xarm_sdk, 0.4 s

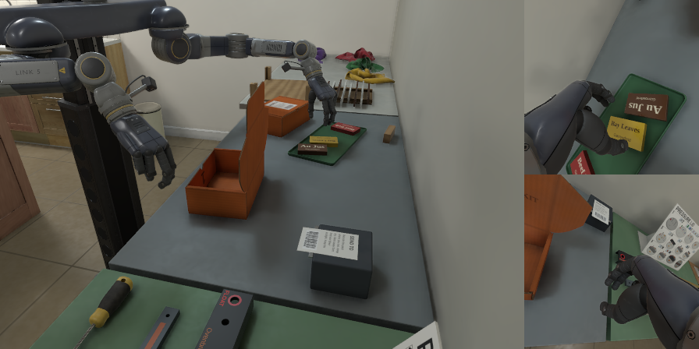R 473 -231 169, 0 0 -100, 100 -1 0, 28, tips 15 25 124, 24 68 125, 6 69 125, -10 41 66, -22 39 60. L 524 443 107, 0 0 -100, -92 40 0, 70, tips 15 -4 125, 24 -89 125, 6 -89 126, -10 -40 66, -22 -39 60. Base. Camera 1030 -653 539, -49 72 -48, 83 56 -1
right.set_servo_cartesian([473.0, -230.7, 169.2, 179.8, 0.1, 89.4])
right.set_gripper_position(252)
right.move_thumb(14.6, 25.1, 124.5)
right.move_index(23.7, 68.4, 125.4)
right.move_middle(6.4, 68.7, 125.4)
right.move_ring(-9.8, 40.6, 65.9)
right.move_little(-21.6, 39.4, 59.6)
left.set_servo_cartesian([524.3, 443.4, 107.2, 179.9, -0.2, -113.3])
left.set_gripper_position(619)
left.move_thumb(14.6, -4.4, 124.6)
left.move_index(23.5, -89.2, 125.3)
left.move_middle(6.4, -89.5, 125.7)
left.move_ring(-10.1, -40.1, 66.2)
left.move_little(-21.7, -38.7, 59.5)
base.move(0.0, 0.0, 0.0)

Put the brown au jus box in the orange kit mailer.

right.set_servo_cartesian([472.9, -230.7, 169.5, 179.8, 0.2, 89.4])
right.set_gripper_position(250)
right.move_thumb(14.8, 24.8, 124.5)
right.move_index(23.9, 68.2, 125.6)
right.move_middle(6.3, 68.7, 125.8)
right.move_ring(-9.9, 40.6, 66.0)
right.move_little(-21.4, 39.4, 59.7)
left.set_servo_cartesian([518.0, 392.7, 104.8, 180.0, -0.3, -142.8])
left.set_gripper_position(616)
left.move_thumb(14.7, -4.5, 124.7)
left.move_index(23.5, -89.4, 125.3)
left.move_middle(6.4, -89.6, 125.7)
left.move_ring(-10.2, -40.7, 65.3)
left.move_little(-21.4, -38.7, 59.6)
base.move(0.0, -0.1, 0.0)
